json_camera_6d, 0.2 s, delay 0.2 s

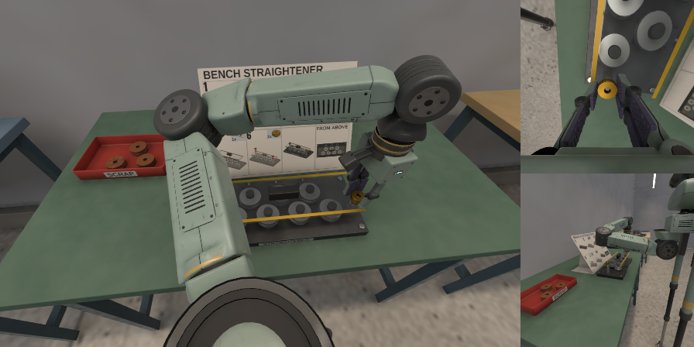R 221 47 478, 0 66 75, -27 -72 64, 28. Base. Head -7 49. Camera 496, 0 -66 -75
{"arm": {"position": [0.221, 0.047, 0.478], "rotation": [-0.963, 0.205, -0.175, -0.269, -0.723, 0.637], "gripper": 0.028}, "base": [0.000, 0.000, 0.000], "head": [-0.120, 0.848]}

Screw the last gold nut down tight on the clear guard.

{"arm": {"position": [0.220, 0.047, 0.479], "rotation": [-0.833, 0.414, -0.368, -0.554, -0.626, 0.549], "gripper": 0.038}, "base": [0.000, 0.000, 0.000], "head": [-0.121, 0.848]}
